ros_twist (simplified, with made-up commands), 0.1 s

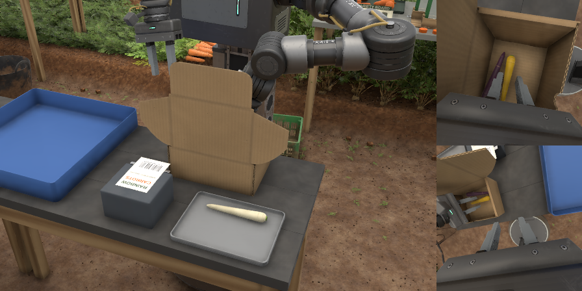R 397 -7 213, 19 21 -96, 7 -98 -20, 40. L 460 180 55, 20 -36 -91, -98 -10 -17, 27. Base. Camera 1280 588 671, -75 -37 -55, -45 89 1

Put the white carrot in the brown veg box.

right_twist: {linear: {x: 0.000, y: 0.000, z: 0.000}, angular: {x: 0.00, y: 0.00, z: 0.00}}
right_gripper: {position: 0.040}
left_twist: {linear: {x: -0.035, y: 0.025, z: 0.199}, angular: {x: 0.00, y: 0.00, z: 0.00}}
left_gripper: {position: 0.027}
cmd_vel: {linear: {x: 0.000, y: 0.000}, angular: {z: 0.00}}
